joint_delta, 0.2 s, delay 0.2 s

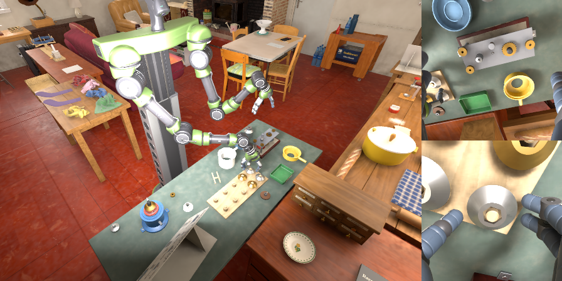R joints -46 28 57 -18 -49 -152, 521 206 803, 0 -1 -100, -90 -44 1, 63, tips 0 -40 146, 12 39 146, -12 39 146. L joints 35 9 133 -23 -106 -158, 385 481 1067, 0 0 -100, 34 94 0, 126, tips 0 75 145, 12 -74 147, -12 -74 147. Torso joints 666. Base. Camera 1036 -610 1875, -55 51 -66, 70 71 -3

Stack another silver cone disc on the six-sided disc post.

R500504478495520508501t500500500i500500500m500500500 B500500500
